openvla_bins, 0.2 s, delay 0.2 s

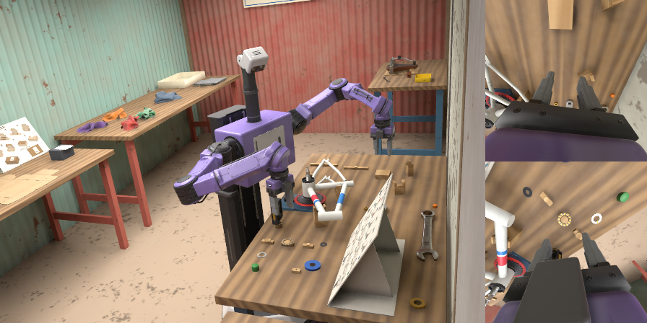R 147 169 1680, 13 93 35, -79 31 -53, 61. L 621 -41 2030, 13 93 36, 85 9 -53, 46. Base. Camera 933, -13 -93 -35

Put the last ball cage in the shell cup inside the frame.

131 144 135 128 128 128 166 128 128 128 128 128 128 124 128 128 128
